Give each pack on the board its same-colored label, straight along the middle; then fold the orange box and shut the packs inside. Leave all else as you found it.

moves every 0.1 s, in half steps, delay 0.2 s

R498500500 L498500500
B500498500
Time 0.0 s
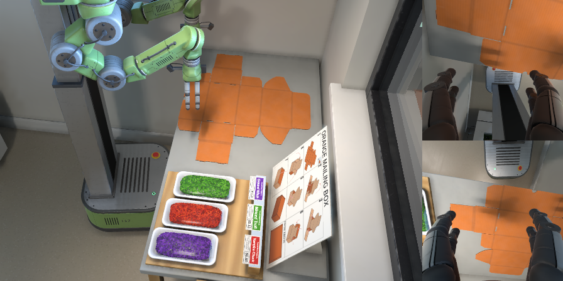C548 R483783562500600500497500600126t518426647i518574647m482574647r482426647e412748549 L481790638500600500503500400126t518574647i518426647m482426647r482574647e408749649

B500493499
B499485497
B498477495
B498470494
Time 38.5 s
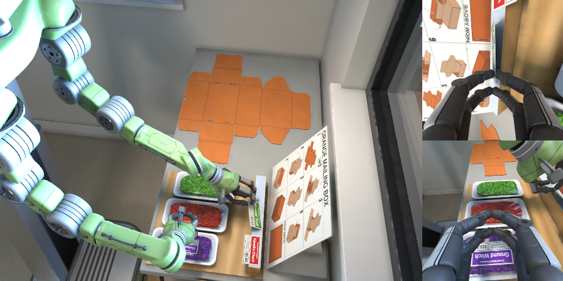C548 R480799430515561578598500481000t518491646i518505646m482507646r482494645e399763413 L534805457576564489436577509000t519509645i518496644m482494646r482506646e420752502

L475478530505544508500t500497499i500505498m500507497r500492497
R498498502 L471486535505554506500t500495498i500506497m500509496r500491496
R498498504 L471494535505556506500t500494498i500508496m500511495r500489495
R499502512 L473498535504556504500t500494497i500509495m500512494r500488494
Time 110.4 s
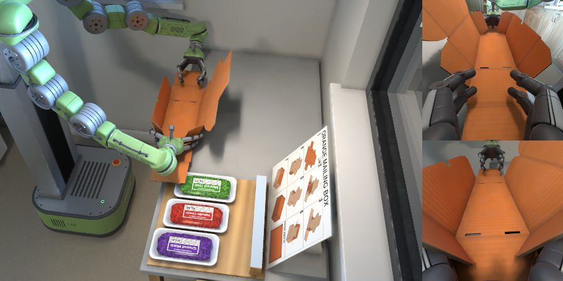C548 R467819539513544589599500486126t519400627i518601630m482579644r482422643e391775518 L479816620486539409401500515060t518538647i518462646m482462646r482538646e420758657

R496498498
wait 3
Lt500508501i500491501m500491501r500509501
Lt500529499i500471499m500470499r500530499
Lt500549489i500452491m500454492r500546492
Lt500551481i500451484m500448482r500552482
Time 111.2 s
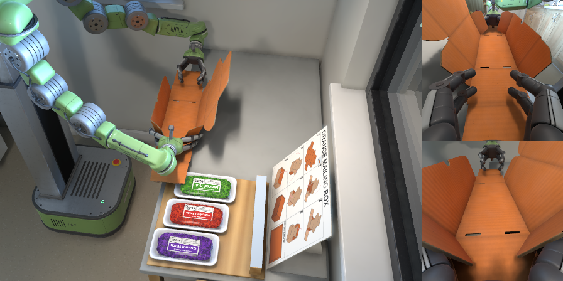C548 R466819539513544589599500486126t519400627i518601630m482579644r482422643e391775518 L479816620486539409401500515070t518543647i518457647m482457647r482543647e420758657

Lt500531483i500462482m500462482r500538482
Lt500515489
hold
hold
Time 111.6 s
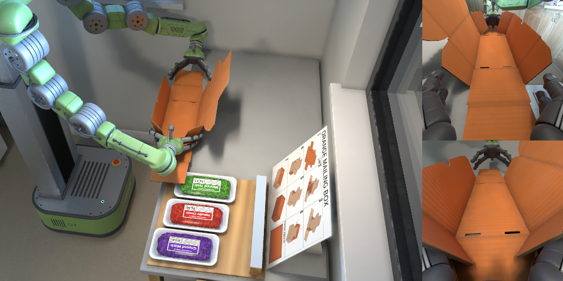C548 R466819539513544589599500486126t519400627i518601630m482579644r482422643e391775518 L479816620486539409401500515126t518591635i518402632m482402631r482598631e420758657

hold
L489514493496496500500e486526495
Re502502500 L481528486492492501500e473548492
L478530476492492503500
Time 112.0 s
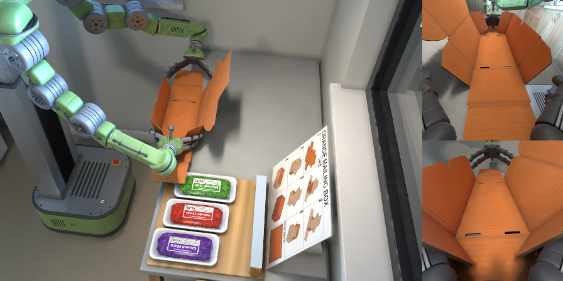C548 R466819539513544589599500486126t519400627i518601630m482579644r482422643e391775518 L479816620486539409401500515126t518601627i518398629m482398629r482601629e420758657

L483516471494496501500
L489506465
L491500465
L494498478
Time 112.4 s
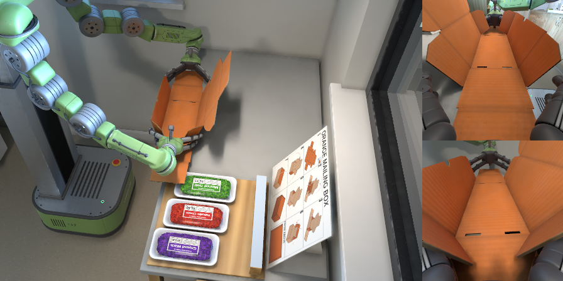C548 R466819539513544589599500486126t519400627i518601630m482579644r482422643e391776518 L475821615490534407401500511126t518601627i518398628m482398629r482601629e414766653

Li500501501
L498498498
L498498498500500500500
Li500502502
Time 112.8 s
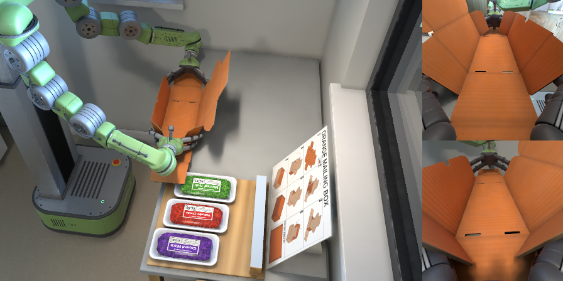C548 R466819539513544589599500486126t519400627i518601630m482579644r482422643e391776518 L475821612490534407401500510126t518601627i518396627m482398629r482601629e413767652

Li500503502
Lt500497503i500502502m500503502r500497502
Lt500491508m500510506r500490506
Lt500488510m500513508r500487508e500504500
L498498500t500502498m500513508r500487508
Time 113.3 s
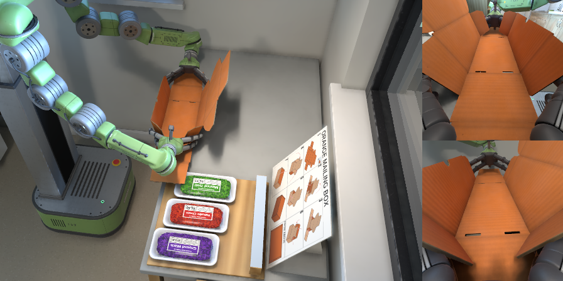C548 R466819539513544589599500486126t519400627i518601630m482579644r482422643e391776518 L475821611491534407400500510126t518599629i518397628m482400630r482599630e413767652

Lm500512508r500489507
Li500501500m500512508r500488508
Lm500511507r500489507
Lm500511505r500497502
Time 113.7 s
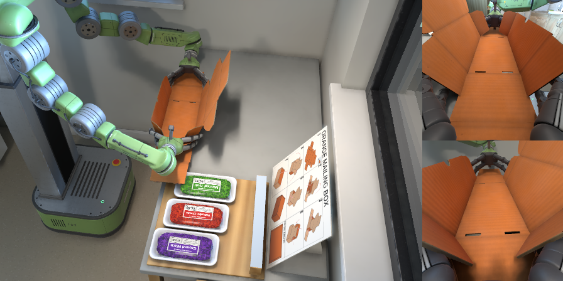C548 R466819539513544589599500486126t519400627i518601630m482579644r482422643e391776518 L475821612490534407401500510126t518599629i518397628m482415640r482584640e412768652

Lm500511503r500504497
Lt500498501i500504503m500504501r500495502
Lt500493505i500511508m500511504r500483506
Lt500488508i500519512m500520506r500472509
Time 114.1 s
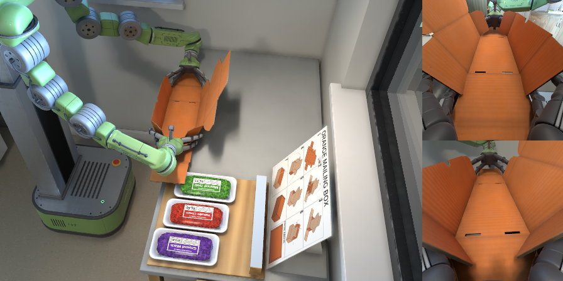C548 R466819539513544589599500486126t519400627i518600630m482579644r482422643e391776518 L475821612490534407401500510126t518600628i518400630m482427645r482581642e413768652

Lt500489507i500519511m500522506r500474507
Lt500484509i500524509m500525504r500473505
Lt500486508i500520506m500521502r500478502
Lt500486508i500518505m500519499r500480499
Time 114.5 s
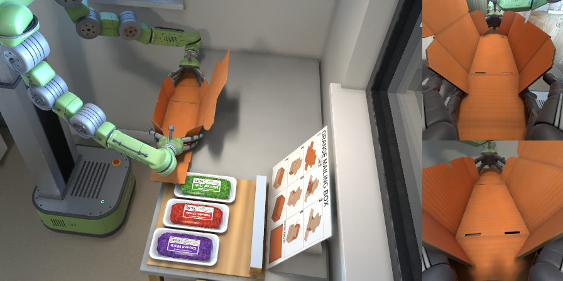C548 R466819539513544589599500486126t519400627i518600630m482579644r482422643e391776518 L475821612490534407401500510126t518587636i518419642m482441650r482559650e413768652

Lt500487506i500515505m500516497r500483497
Lt500484506i500518506m500516495r500483495
Lt500481504i500520503m500516494r500483494
Lt500484501i500516500m500511496r500488496
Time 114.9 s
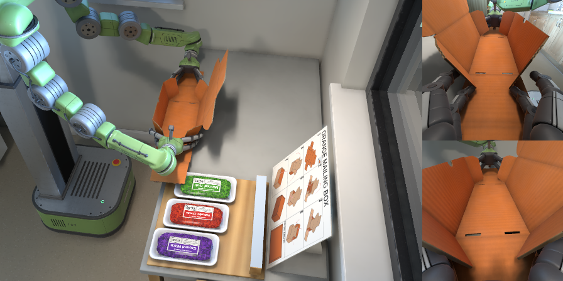C548 R466819539513544589599500486126t519400627i518600630m482579644r482422643e391776518 L475821611490534407401500510114t518569646i518438648m482462649r482539649e413768652

Lt500492499i500507498m500501499r500497499
Lt500493498i500504497m500502500r500499500
Lt500492499i500505498m500505500r500496500
Lt500491499i500508498m500509499r500494499e500506500
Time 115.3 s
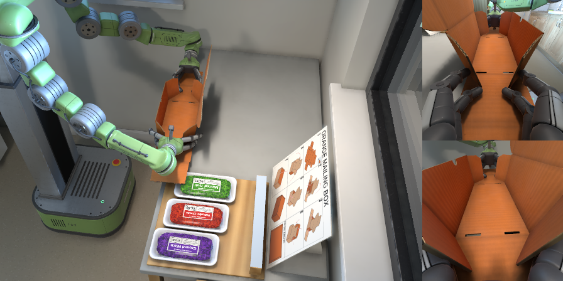C548 R466819539512544589599500486126t519400627i518600630m482578644r482422643e391776518 L475821612490534407401500510085t518553648i518452649m482473645r482527645e413768652

L498496500t500492499i500508499m500510498r500493499
Lt500492499i500507499m500509498r500494499
Lt500492500i500509500m500504500r500494500
Lt501493500m500503501r500495500
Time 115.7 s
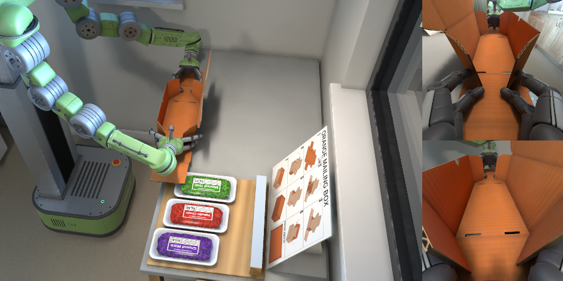C548 R466819539513544589599500486126t519400627i518600630m482578644r482423643e391776518 L475821612490534407401500510074t518546647i518457647m482481644r482521645e412768652

Rm500489504 L498496498t501493500i500509499m500503500r500495500
Lt500493499i500509499m500504499r500496499
Rm500488504 L496496500i500507499m500503500r500497500
Lt500495500i500505500m500501501r500499501
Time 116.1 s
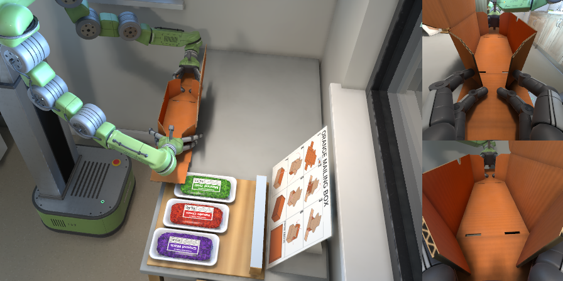C548 R466819539513544589599500486126t519400627i518600630m482578644r482423644e391776518 L475821611490534407401500510064t519541647i518461647m482485644r482515644e412768652

R498498500500500500500 Li500503500m500499501r500501501
L498496498t500498500i500502500m500498501r500502501
Lt500499500i500501500m500498501
Lm500498501r500502501
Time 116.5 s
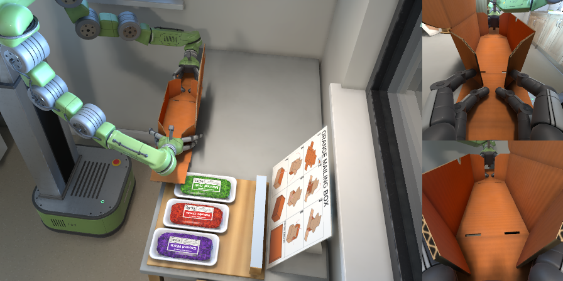C548 R466819539513544589599500486126t519400627i518600630m482577644r482423644e391776518 L474820612490534407401500510059t518538647i518463647m482486645r482514645e412768652

Lm500498501r500502501
L498496500i500501500
Li501500500
Lm500499500r500501500
hold
Lt500499500
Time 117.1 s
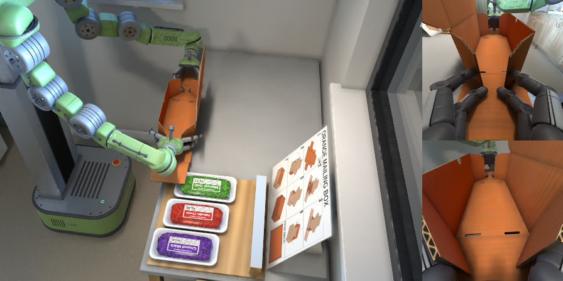C548 R466819539513544589599500486126t519400627i518600630m482577644r482423644e391776518 L474820612490534407401500510060t518538647i518462647m482484646r482516646e412768652

L498496498
hold
hold
L496498498
hold
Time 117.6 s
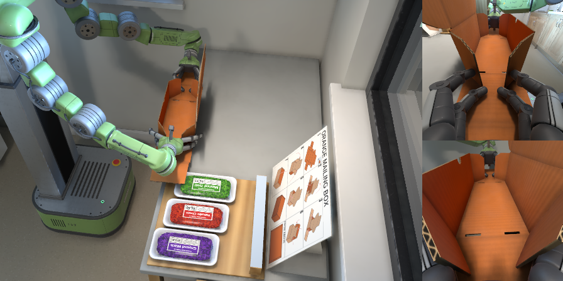C548 R466819539513544589599500486126t519400627i518600630m482577644r482423644e391776518 L474820612490534407401500510061t518539647i518462647m482483646r482517646e412768652

Li500501500
hold
L498496500
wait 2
L496498498
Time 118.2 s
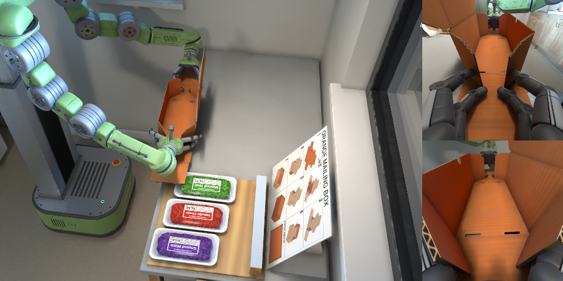C548 R466819539513544589599500486126t519400627i518600630m482577644r482423644e391776518 L474819612490534407401500510061t518539647i518461647m482483646r482517646e411768652

hold
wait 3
L496496498
hold
hold
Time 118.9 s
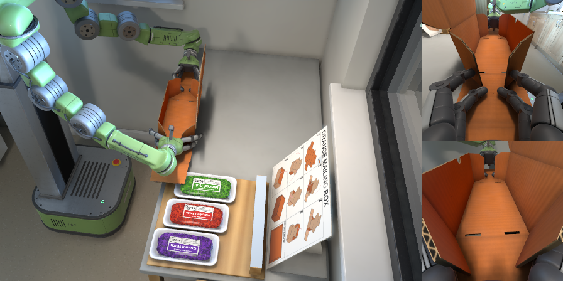C548 R466819539513544589599500486126t519400627i518600630m482577644r482423644e391776518 L474819612490534407401500510061t518538647i518461647m482483646r482517646e411768652

hold
hold
Re504486500 L497496488498500500500
L496494478496500500500
Re504490500 L495494472496500500500e497508488
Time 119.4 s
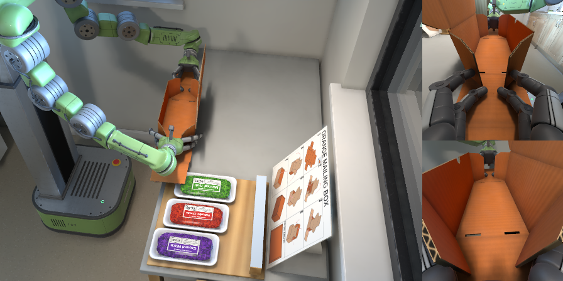C548 R466819539512544589599500486126t519400627i518600630m482577644r482423643e391775518 L474819611490534406401500510061t518538647i518461647m482483646r482517646e411768651

Re502498500 L493496470496502500500e493518487
Re502496500 L493494470494502499500e493518487
R498498504 L493494470m500495501r500505501e495514488
L495494470494500501500m500480500r500521500
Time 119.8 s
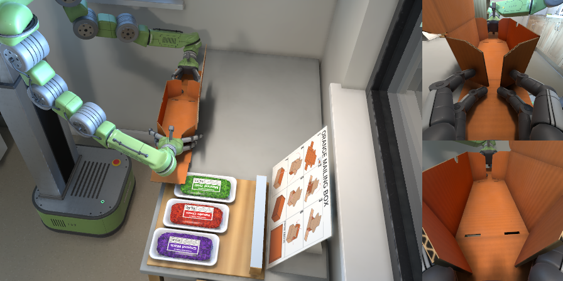C548 R466819538512544589599500486126t519400627i518600630m482577644r482422643e392774517 L473818606490531405401500511059t518537646i518462646m482483646r482516646e410770649

L495492472
L494496480
L497498490498500500500
hold
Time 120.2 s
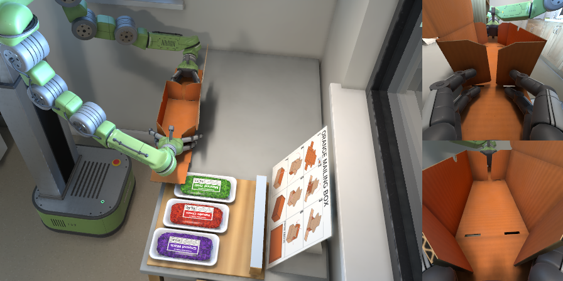C548 R466819538512544589599500486126t519400627i518600630m482577644r482422643e391774517 L473817601489528405401500511058t518537646i518463646m482465646r482535646e409771647

L498498498
Re504488500 L498498496m500499500e504488498
L496496480t500501500e501490492
L495496464498500500500t500502500i500498500m500498500r500502500e497498484
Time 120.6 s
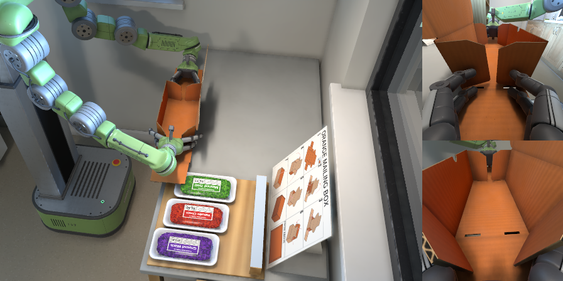C548 R466819539512544589599500486126t519400627i518600630m482577644r482422643e392773517 L473817601489527404401500511059t518537646i518463646m482463646r482537646e409770647

L492498455t500502500i500497500m500497500r500503500e490508481
L492496453t500502500e490510479
L492496453t500503500
L494496454i500497500
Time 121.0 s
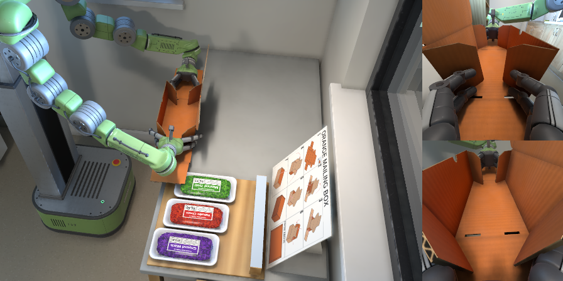C548 R466819538513544589599500486126t519400627i518600630m482577644r482422643e392772517 L472816593489526404401500511060t518538646i518462646m482461646r482539646e407771644

L494494454r500500501
L494494458r500501501
L493498472t500500501i500500501
Lt500499500i500501500m500498500r500502500
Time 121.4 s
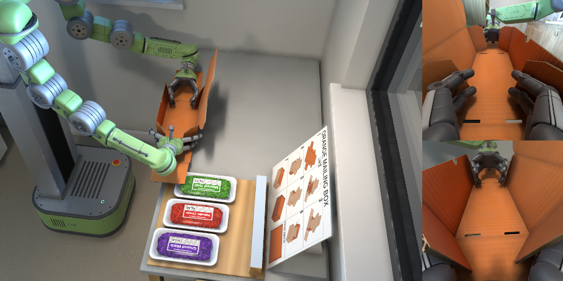C548 R466819539513544589599500486126t519400627i518600630m482577644r482422643e392772517 L471816584489527404401500511065t518541646i518459646m482461646r482539647e405772640

Li500501500m500498501r500502500
L498498502
Lm500498501
Lr500502500
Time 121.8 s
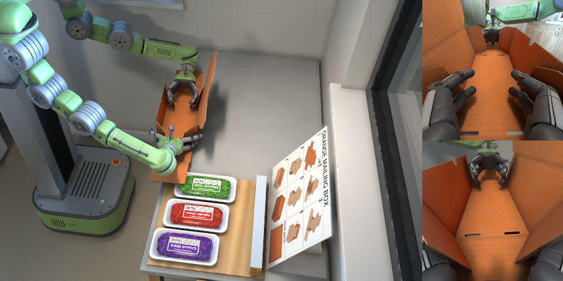C548 R466819539513544589599500486126t519400627i518600630m482577644r482422643e392772517 L471816582489526404401500511064t518540646i518460646m482460647r482539647e405772640

hold
L499498514
L502500540498500500500
L506502560m500498499
L506504566498500500500r500503500
L506502566
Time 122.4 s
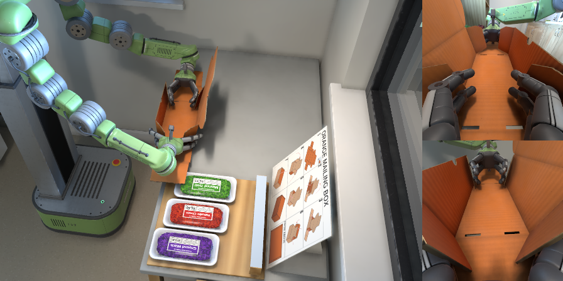C548 R466819539513544589599500486126t519400627i518600630m482577644r482422643e392772517 L471816587489526404401500511064t518540646i518460646m482460647r482539647e406771643

Re502498500 L504504564498502500500m500501500r500499500e521498528
L503500550
L500500526
hold
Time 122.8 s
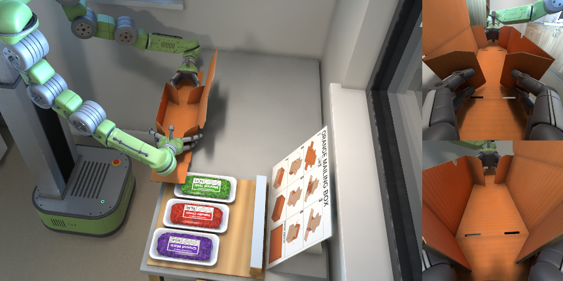C548 R466819539513544589599500486126t519400627i518600630m482577644r482422643e392772518 L473817601489524404401500511063t518539646i518460646m482459646r482541647e410771648

hold
hold
hold
hold
L498498498
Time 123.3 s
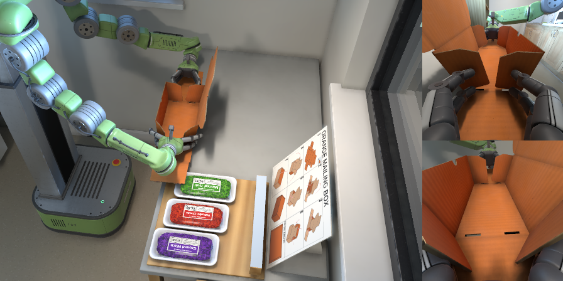C548 R466819539513544589599500486126t519400627i518600630m482577644r482422643e392772517 L473817603489524404401500512063t518539646i518460646m482460647r482540647e411770649

Lt501501501
hold
Li500499501
hold
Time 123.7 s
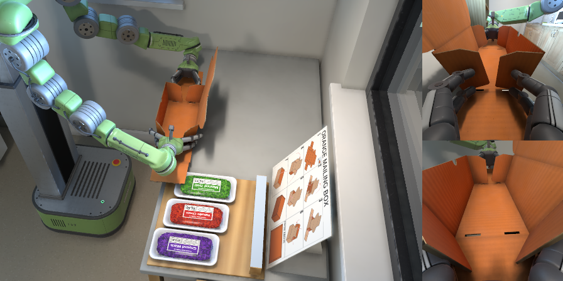C548 R466819539513544589599500486126t519400627i518600630m482577644r482422643e392772517 L473817602489524404401500512064t519540647i518461646m482460647r482540647e411770648

hold
R500498500 L502498500i500499500 B499500500
R506498499 L506498497 B496500500
R512498499 L512498497t499500499 B493500500
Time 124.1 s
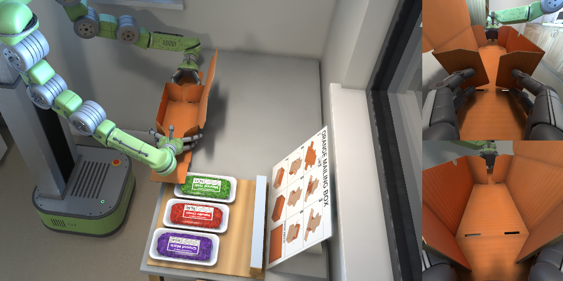C548 R466819539513544589599500486126t519400627i518600630m482577644r482422643e392772517 L473817602489524404401500512064t519540647i518460647m482460647r482540647e411770648

R516498499 L516498497i500500499 B490500500
R520498498 L520496498 B488500500
R524498498 L524498498 B486500500
R526498498 L526498498 B485500500
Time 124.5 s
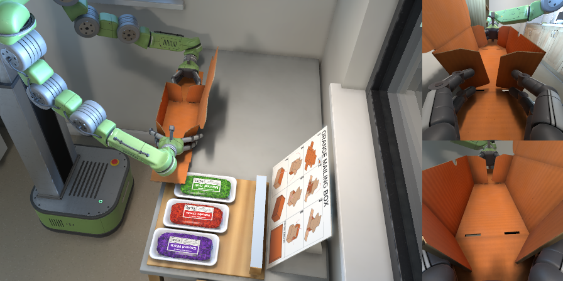C548 R467819539512544589599500486126t519400627i518600630m482577644r482422643e392770516 L473817602488524404401500512064t518540646i518460646m482460647r482540647e411769649

R528496497 L528498495 B485500500
R528496495 L528498495 B485500500
R528498495 L528498495 B485500500
R524498498 L524498496i500500501 B486500500
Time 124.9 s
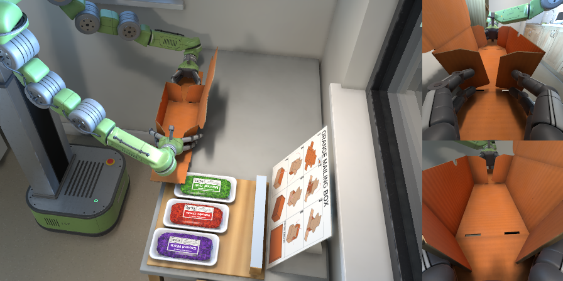C548 R467819539512544589599500486126t519400627i518600630m482577644r482422643e393767515 L473817602488524404401500512064t518540646i518460646m482460647r482540647e413766651

R520498498 L518498496 B489500500
R514498499 L514498499 B491500500
R510498499 L510498499 B494500500
R504498500 B496500500
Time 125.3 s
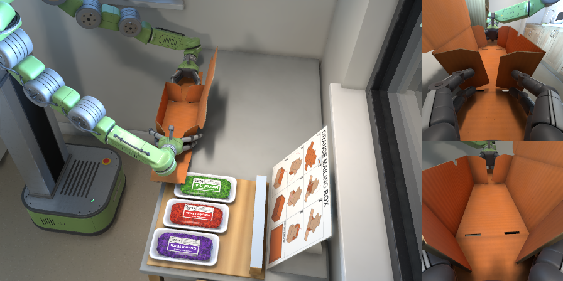C548 R466819539512544589599500486126t519400627i518600630m482577644r482422643e394762514 L473817602488524404401500512064t518540646i518460647m482460647r482540647e414762652

R500498500
L498498500
hold
hold
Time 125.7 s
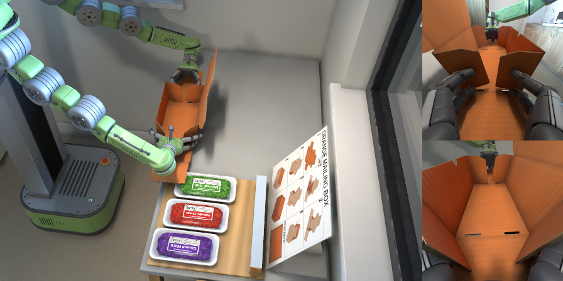C548 R466819539512544589599500486126t519400627i518600630m482577644r482422643e393762514 L473817603488524404401500512064t518540646i518460647m482460647r482540647e415762652

hold
hold
L497486530498498500500t500499501i500501500m500501500r500499500e493504515
L496478561498494500500t500495501i500505500m500505500r500495500e480520528
L488482567496486500500t500495500e446552525
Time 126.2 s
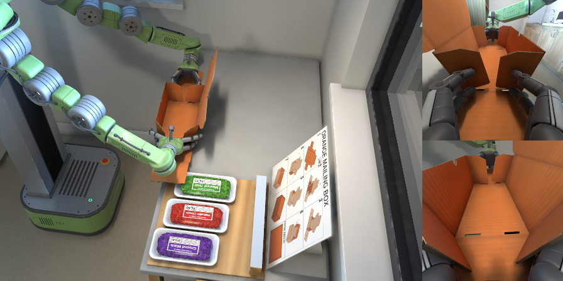C548 R466819539513544589599500486126t519400627i518600630m482577644r482422643e393762514 L473817603489524404401500512064t518540646i518460647m482460647r482540647e414762653

L479490552496478500500t500495500i500505500m500505500r500495500e421574511
L474496541496474500500t500494500i500505500m500505500r500495500e412576504
L472496541496470500500i500506500m500505500r500495500
L463502554494458501500t500495500i500506500m500505500r500495500
